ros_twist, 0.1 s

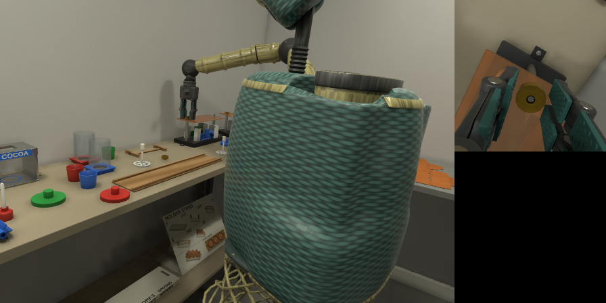R 817 -182 150, -1 0 -100, 86 50 -1, 36. Base. Camera -460 670 404, 72 -64 -26, -64 -76 10

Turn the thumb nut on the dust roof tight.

twist: {linear: {x: 0.000, y: 0.000, z: 0.000}, angular: {x: -0.01, y: 0.00, z: 2.04}}
gripper: {position: 0.036}
cmd_vel: {linear: {x: 0.000, y: 0.000}, angular: {z: 0.00}}
